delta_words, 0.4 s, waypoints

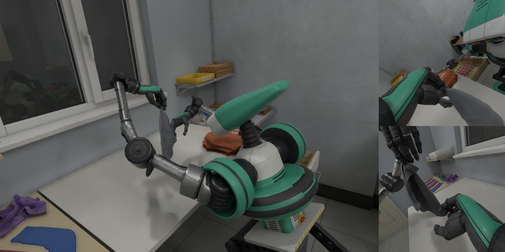R -90 432 1077, 2 58 -81, -100 -7 -7, 32, tips 15 23 124, 21 70 126, 4 71 125, -12 71 121, -27 73 109. L -151 272 994, 26 95 15, -84 30 -45, 0, tips 15 -52 120, 22 -57 125, 5 -50 123, -13 -50 122, -28 -52 110. Base. Camera 1442, -3 35 94, 100 9 0

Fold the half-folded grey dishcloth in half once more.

R left 24 up 11 near 22 ccw 7 tipright 3 close 2t500500500i500500500m500498500r500500500l500499500 L left 1 up 1 near 9 cw 4t503485491i498516493m500503499r500500500l500500500 B500500500
